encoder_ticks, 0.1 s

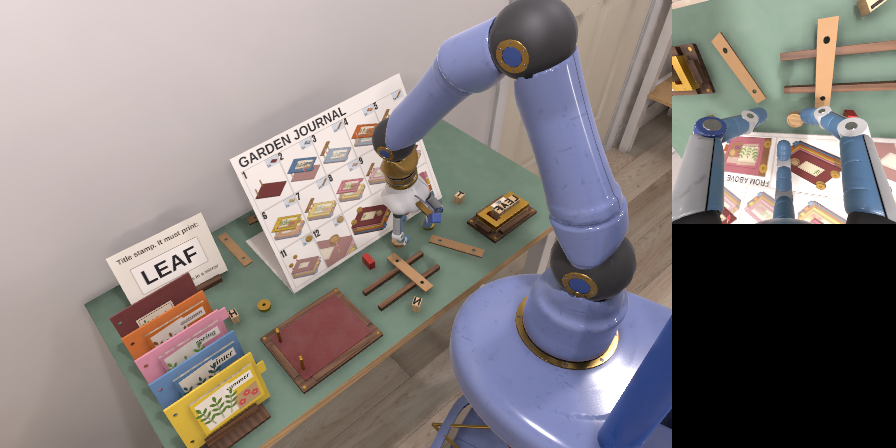R joints 2 19 -7 127 -14 36 -32, 398 -96 80, -5 -18 -98, 81 57 -15, 44, tips 0 -31 146, 26 15 147, -26 15 147. Torso joints 490. Base. Camera 44 602 908, 43 -55 -72, -83 -55 -8
2066,2267,1964,3494,1884,2459,1682,44,0,-31,146,26,15,147,-26,15,147,490,0,0,2048

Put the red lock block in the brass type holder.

2125,2275,2042,3474,1898,2468,1448,44,0,-30,146,25,14,147,-26,15,147,490,0,0,2048
